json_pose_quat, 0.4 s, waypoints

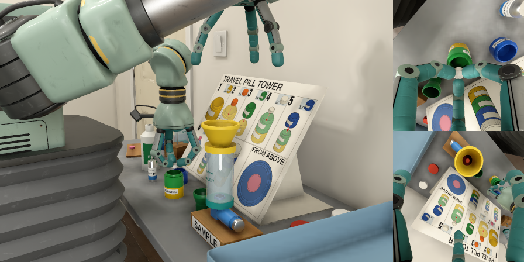R 401 -202 324, 0 0 -100, 0 100 0, 142, tips 0 -82 147, 71 41 147, -71 41 147. L 381 -3 75, 1 0 -100, 32 95 0, 12, tips 0 14 133, 12 -7 133, -12 -7 133. Base. Camera -51 -686 340, 57 79 -22, 81 -59 0
{"right": {"position": [0.401, -0.202, 0.324], "rotation": [0.001, 0.000, -1.000, 0.000], "gripper": 0.142, "thumb": [0.000, -0.082, 0.147], "index": [0.071, 0.041, 0.147], "middle": [-0.071, 0.041, 0.147]}, "left": {"position": [0.381, -0.003, 0.075], "rotation": [0.003, 0.162, 0.987, 0.000], "gripper": 0.012, "thumb": [0.000, 0.014, 0.133], "index": [0.012, -0.007, 0.133], "middle": [-0.012, -0.007, 0.133]}, "base": [0.000, 0.000, 0.000]}

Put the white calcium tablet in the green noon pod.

{"right": {"position": [0.402, -0.201, 0.324], "rotation": [0.000, 0.000, -1.000, 0.000]}, "left": {"position": [0.381, 0.000, 0.063], "gripper": 0.000, "thumb": [0.000, 0.012, 0.131], "index": [0.009, -0.005, 0.130], "middle": [-0.009, -0.005, 0.130]}}
